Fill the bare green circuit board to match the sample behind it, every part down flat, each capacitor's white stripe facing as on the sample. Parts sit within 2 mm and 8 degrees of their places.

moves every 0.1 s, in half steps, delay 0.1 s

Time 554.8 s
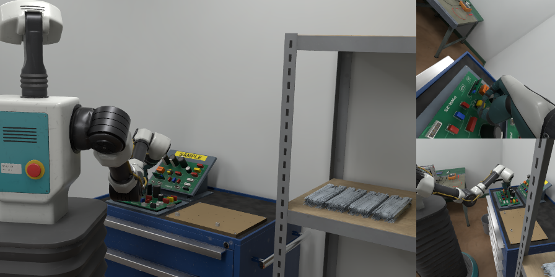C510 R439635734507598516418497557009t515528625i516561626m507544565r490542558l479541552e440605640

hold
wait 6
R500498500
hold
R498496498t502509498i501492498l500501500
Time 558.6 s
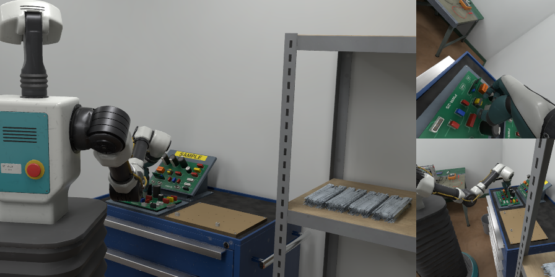C510 R444631729508599514418499558014t516527625i516567625m506545569r490541562l478540556e442606639

R563486438493500505500i499499500m500500502r500500502
R571490430491500507500m500500502r500500502l501500502
R576492425491498507500m500500502
R578494423491498507500m500500502l500500502
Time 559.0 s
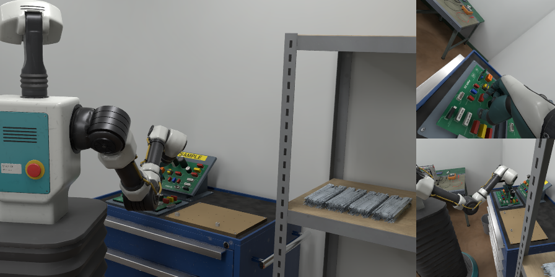C510 R457630717504600509418498558014t515527625i515567625m506545571r490541564l478540558e456612631

R580494423491500507500r500499501
R580494423491500507500m500500502
R580496423491498507500r500499501l501499501
R580498421491498507500m500499501
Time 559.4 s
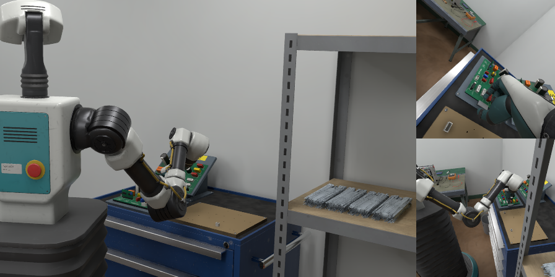C510 R474630700499600503418498557013t515527625i515566625m506544573r490540566l478540559e478612617

R578498421491500507500m500499501
R578498423491500507500
R578500425491500509500
R578502423491500509500
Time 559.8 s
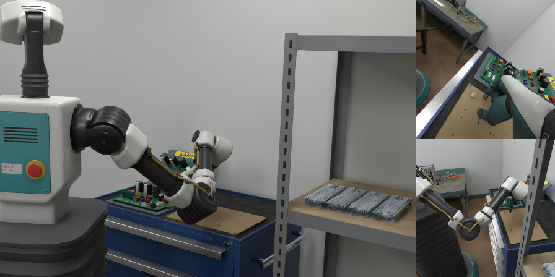C510 R491630684494600496418497557013t515527625i515566625m506543574r490540566l479539560e498603600

R576504425491498507500
R573508429491498507500
R563512438493500505500
R551514450494500505500
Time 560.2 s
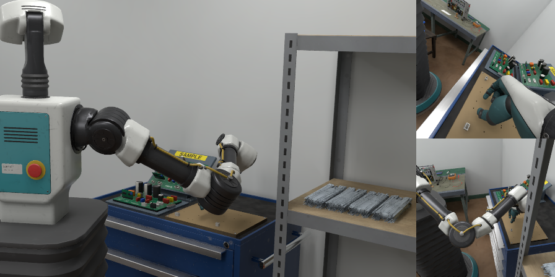C510 R508633668489599490418497557013t515527625i515566625m506543574r490540566l479539560e511590587

R534516464496500502500
R521518475496500502500
R511516487
R502510496
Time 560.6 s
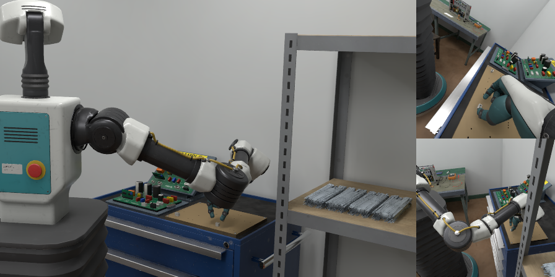C510 R512636663487598488418496557013t515527625i515566625m506543574r490540566l479539560e512587584

hold
hold
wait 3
R496498500
hold
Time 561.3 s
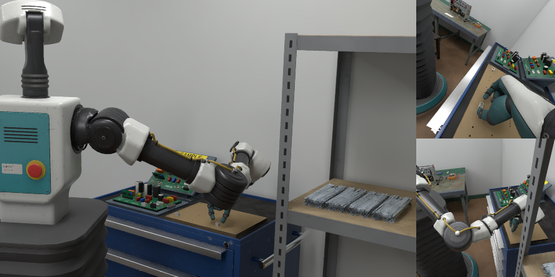C510 R512637663487598488418496557013t515527625i515566625m506543574r490540566l479539560e512588584

hold
hold
R498512500t500506500i501495500
R498524500
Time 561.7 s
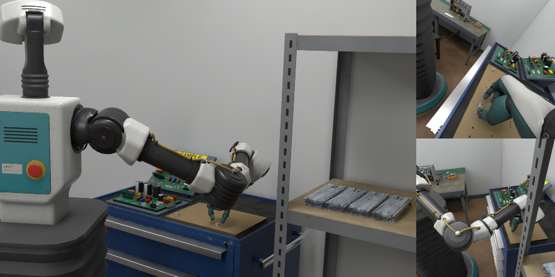C510 R512638664487598488418496557011t515528625i515565626m506543574r490540566l479539560e512589584

R498518498t499506500i500495500
R498504498t499506500i500495500
Rt499505500i500495500
Rt500506500i501494500
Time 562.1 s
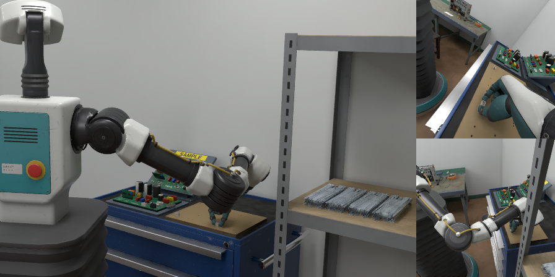C510 R512641663487598488418497557002t515535625i516559626m506543574r490540566l479539560e511590584

Rt500504499i500496499
Rt501508497i501493497m500500497r500500497l500500498
Rl501500497
Rt500511497i501491498m500500497r500500497
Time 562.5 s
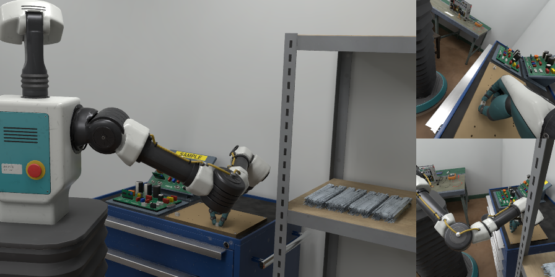C510 R512641663487598488418497557000t515535625i516558625m507544572r490540563l479539557e511591585

Rm500500497r500500497l501501497
hold
Rt501509497m500500497r500500497l500500498
Rm500500497r500501498l500501498
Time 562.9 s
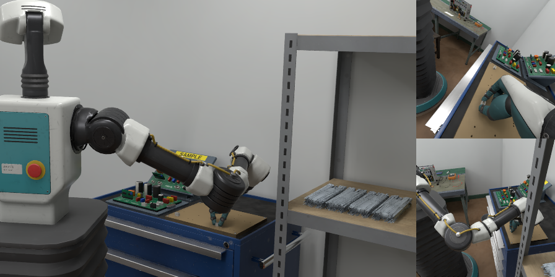C510 R512641663487598488418496557000t515536625i516558626m507544568r490540560l479540555e511591585

hold
Rt501506499i501493498m500500498r500501499l501499500
Rl501499500
hold
Rl501499500
hold
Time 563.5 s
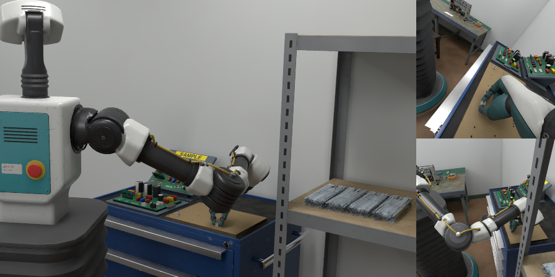C510 R512641664487598488418496557001t515535625i516558626m507544566r490541559l480539554e511591585

Rt500504499
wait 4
R498492498
R496482500
R487474508
R474470517
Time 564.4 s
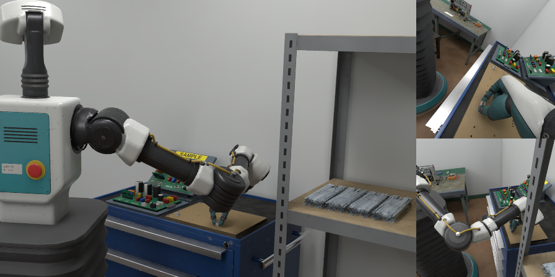C510 R512639664487598488418497557001t515534626i516557626m507544566r490541559l480539554e511589584

R457472529
R442476539
R427482549
R418486556
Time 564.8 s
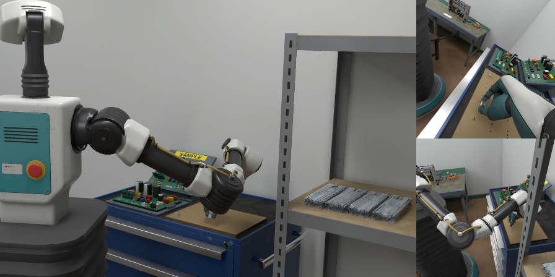C510 R500634672487598488418497557001t515534626i516557626m507544566r490541559l480539554e507596591

R412488560
R410490562
R410492562
R408494563
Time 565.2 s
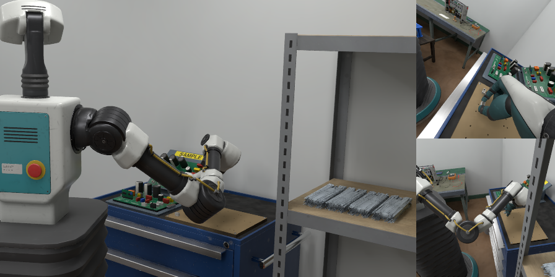C510 R485632683487598488418496557001t515534626i516557626m507544566r490541559l480539554e492608606

R410496560
R410496560
R410496560
R410496558
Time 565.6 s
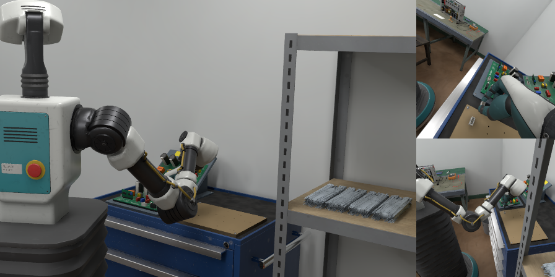C510 R464632698487598487418497557001t515534626i516557626m507544566r490541559l480539554e472612621

R410498560
R410498560
R410498558
R410500558
